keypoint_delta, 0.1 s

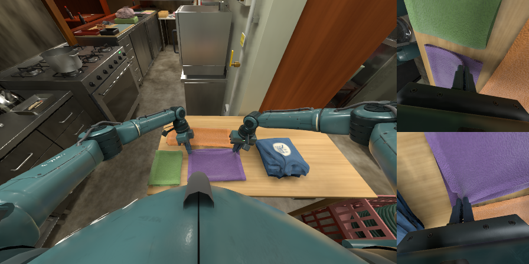R 192 574 382, -14 99 -1, -99 -14 1, 4. L -45 574 375, 24 91 -35, 9 34 94, 2. Base. Head 0 49. Camera 1429, 0 75 66, 100 0 0

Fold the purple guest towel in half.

R500510511504501500496499500 L500511511500499494500501502 B500500500 E500500
